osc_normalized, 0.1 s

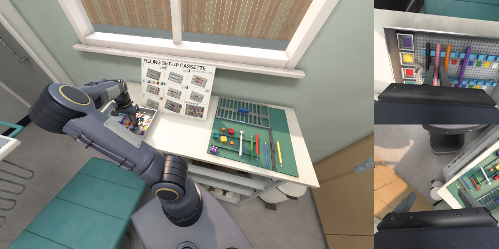R 412 -166 310, 0 0 -100, 0 100 0, 110. L 82 642 35, 0 0 -100, -61 80 0, 14. Base. Head 52 52. Camera 18 61 621, 39 49 -78, 78 -62 0

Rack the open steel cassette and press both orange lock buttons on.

[0.000, 0.000, 0.000, 0.000, 0.000, 0.000, -1.00, 0.030, -0.039, 0.126, 0.000, 0.000, 0.000, 0.75, 0.000, 0.000, 0.000, 0.000, 0.000]
